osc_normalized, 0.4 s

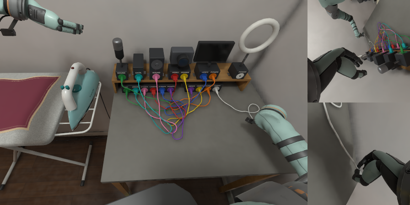R 172 -617 40, -49 -11 -87, 9 -99 7, 0, tips 14 30 90, 16 45 92, 6 37 56. L 637 46 380, 53 -66 -53, 78 63 0, 20, tips 13 -23 105, 18 -55 105, 4 -56 105. Base. Head -19 46. Camera 120 -28 606, 57 -22 -79, -32 -95 3

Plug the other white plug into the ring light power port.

[0.147, 0.004, 0.089, 0.034, 0.006, 0.251, 1.00, 0.000, 0.000, 0.000, 0.000, 0.000, 0.000, 0.000, 0.000, 0.000, 0.000, 0.000, 0.000, 0.000, 0.000, 0.000, 0.50, 0.000, 0.000, 0.000, 0.000, 0.000, 0.000, 0.000, 0.000, 0.000, 0.000, 0.000, 0.000, 0.000, 0.000]
